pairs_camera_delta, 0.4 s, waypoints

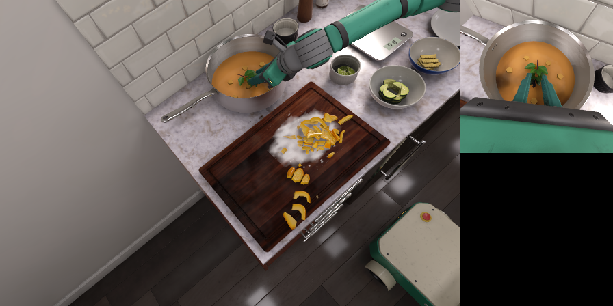R 85 -243 917, -40 0 92, 60 -76 26, 29. Camera 784, -15 -43 -89

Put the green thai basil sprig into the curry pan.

position x=+0 y=+1 z=+1 grip=+23
